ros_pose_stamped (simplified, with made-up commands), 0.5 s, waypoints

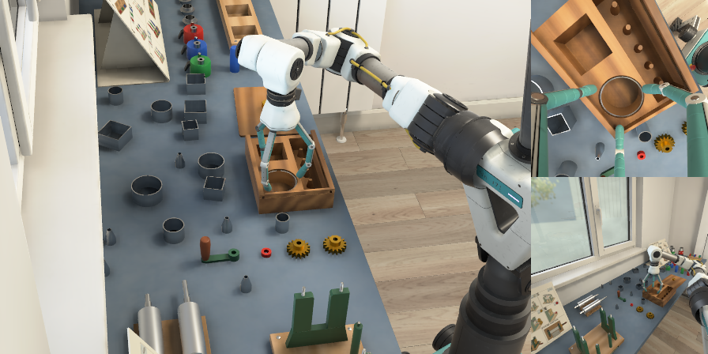R 329 -434 67, 0 2 -100, -1 100 2, 84, tips 0 -48 199, 42 24 200, -42 25 199. Base. Camera 1200 736 1287, -45 -62 -64, -83 56 3
pose: {position: {x: 0.3287, y: -0.4336, z: 0.0669}, orientation: {x: 0.003, y: -1.000, z: -0.008, w: 0.000}}
gripper: {position: 0.0841}
thumb: {thumb_x: 0.0000, thumb_y: -0.0485, thumb_z: 0.1986}
index: {index_x: 0.0419, index_y: 0.0240, index_z: 0.1996}
middle: {middle_x: -0.0419, middle_y: 0.0245, middle_z: 0.1992}
base: {forward: 0.0000, left: 0.0000, turn_left: 0.000}

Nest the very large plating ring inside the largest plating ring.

pose: {position: {x: 0.5006, y: -0.5416, z: 0.0738}, orientation: {x: 0.003, y: -1.000, z: -0.006, w: 0.002}}
gripper: {position: 0.0831}
thumb: {thumb_x: 0.0000, thumb_y: -0.0482, thumb_z: 0.1988}
index: {index_x: 0.0420, index_y: 0.0239, index_z: 0.1993}
middle: {middle_x: -0.0419, middle_y: 0.0235, middle_z: 0.1992}
base: {forward: 0.0001, left: -0.0002, turn_left: 0.000}
